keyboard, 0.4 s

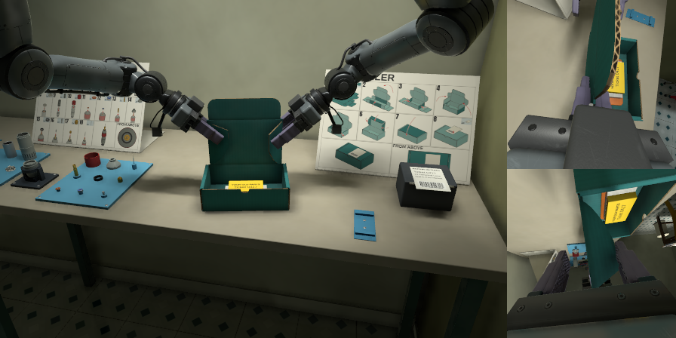R 52 395 944, -76 65 -4, 6 0 -100, 70. L -101 394 946, 76 64 -4, -6 0 -100, 9. Base. Camera 543, -1 46 89, 100 2 0

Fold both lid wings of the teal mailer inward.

R> d20 s13 e1 x1 L> x9
